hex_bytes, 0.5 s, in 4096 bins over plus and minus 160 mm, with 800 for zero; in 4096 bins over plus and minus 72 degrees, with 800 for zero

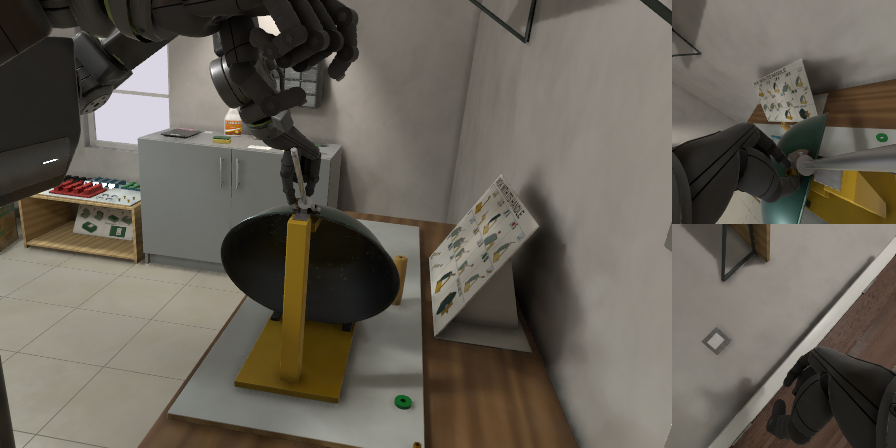R -7 30 352, 63 77 -10, 76 -64 -12, 10, tips 14 23 90, 14 56 92, 5 36 62, -9 34 55, -18 33 50. L -41 220 744, 0 100 0, -72 0 -70, 5, tips 13 -27 105, 13 -52 106, 6 -37 61, -8 -34 55, -18 -33 49. Base. Camera 538, 3 33 94, 100 -8 0

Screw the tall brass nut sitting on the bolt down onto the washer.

8098017FF800800800E008008008008008008008008008008008008008008008007FC7F48037FE8027F7FFF7FE7B780280184C8018008008008008008007FC7FC812800800800
